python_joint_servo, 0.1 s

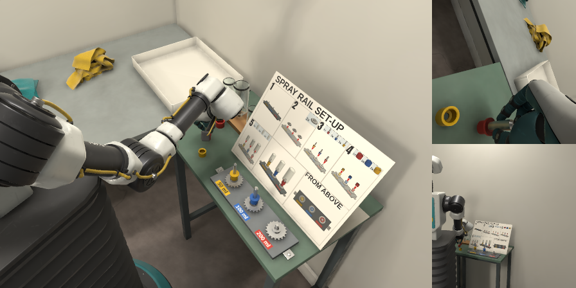R joints 32 -6 67 33 -83 -99, 566 -71 838, 34 3 -94, -8 100 1, 2, tips 15 33 124, 18 57 126, 7 44 69, -10 40 61, -21 39 55. Torso joints 420. Base. Camera -84 -578 1631, 56 40 -72, 59 -81 0
arm.servo_j([0.556, -0.107, 1.174, 0.578, -1.440, -1.723])
arm.gripper.move(0.002)
arm.move_thumb(0.015, 0.033, 0.124)
arm.move_index(0.018, 0.057, 0.126)
arm.move_middle(0.007, 0.044, 0.069)
arm.move_ring(-0.010, 0.040, 0.061)
arm.move_little(-0.021, 0.039, 0.055)
torso.move(0.420)
base.move(0.000, 0.000, 0.000)

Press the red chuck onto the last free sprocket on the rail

arm.servo_j([0.488, -0.075, 1.355, 0.560, -1.463, -1.566])
arm.gripper.move(0.000)
arm.move_thumb(0.017, 0.049, 0.119)
arm.move_index(0.019, 0.041, 0.120)
arm.move_middle(0.007, 0.044, 0.067)
arm.move_ring(-0.010, 0.040, 0.059)
arm.move_little(-0.021, 0.039, 0.053)
